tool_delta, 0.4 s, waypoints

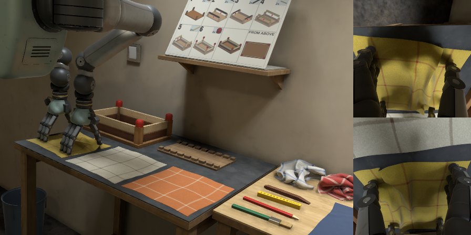R -311 459 1317, 1 100 1, -67 1 -74, 126, tips 0 -76 145, 23 74 147, 0 74 147, -23 73 147. L -433 459 1431, 0 100 1, 67 -1 74, 126, tips 0 76 145, 23 -74 146, 0 -74 147, -23 -74 146. Base. Camera 480, 2 24 97, 100 -9 0

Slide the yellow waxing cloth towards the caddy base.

R500500503i500501501m500501500r500501500 L500500503500500500500t500500500i500499500m500499500r500500500 B500500500
